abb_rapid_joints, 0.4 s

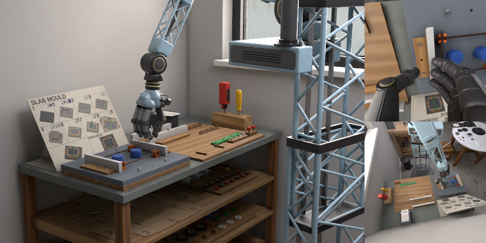R joints 2 65 32 111 -74 25 -8, 580 265 976, -1 9 -100, -6 99 9, 25, tips 0 -25 176, 30 23 178, 0 23 178, -30 23 178. Torso joints 831. Base. Camera -1216 1608 1543, 75 -63 -23, -64 -76 -1
MoveAbsJ [2.4,65.3,32.3,111.0,-74.5,24.8,-8.2], vmax, fine, tool0;
g_MoveTo 25.0;
Set_thumb [0.0,-25.2,175.5];
Set_index [30.3,23.3,177.9];
Set_middle [0.0,23.1,177.7];
Set_ring [-30.3,23.3,178.0];
Set_torso [830.9];
Set_base [0.0,0.0,0.0];

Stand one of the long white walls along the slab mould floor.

MoveAbsJ [5.9,64.7,30.1,109.2,-70.5,23.6,0.6], vmax, fine, tool0;
g_MoveTo 25.2;
Set_thumb [0.0,-25.7,175.5];
Set_middle [0.0,23.4,177.6];
Set_ring [-30.3,23.3,177.9];
